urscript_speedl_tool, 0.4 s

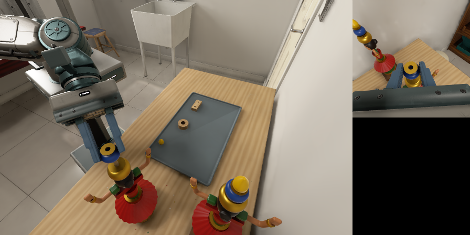R -129 257 168, 38 58 -72, -89 2 -45, 32. Base. Camera 596, -2 72 70, 100 2 0

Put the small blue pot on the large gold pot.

speedl(in_tool([-0.040, -0.001, 0.027, 0.00, 0.00, 0.00]), a=5)
rq_move(202)
set_base([0.000, 0.000, 0.000])
